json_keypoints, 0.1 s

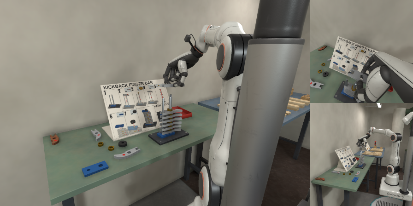R 503 -157 271, -5 33 -94, 100 2 -4, 15, tips 24 41 154, 25 90 156, 9 64 89, -15 61 80, -31 60 72. Base. Camera -156 380 451, 79 -53 -30, -55 -84 2
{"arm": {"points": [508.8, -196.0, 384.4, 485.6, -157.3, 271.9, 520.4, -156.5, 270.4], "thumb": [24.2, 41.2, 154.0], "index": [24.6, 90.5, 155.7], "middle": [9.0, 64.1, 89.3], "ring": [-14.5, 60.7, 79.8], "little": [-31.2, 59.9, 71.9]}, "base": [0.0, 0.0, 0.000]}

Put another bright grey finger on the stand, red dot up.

{"arm": {"points": [503.6, -187.1, 369.3, 487.4, -149.8, 255.9, 507.3, -148.9, 255.2], "thumb": [25.3, 57.1, 148.0], "index": [27.3, 74.1, 147.7], "middle": [9.4, 63.5, 89.7], "ring": [-14.8, 60.7, 79.8], "little": [-30.5, 59.5, 72.3]}, "base": [-0.2, 0.0, 0.000]}
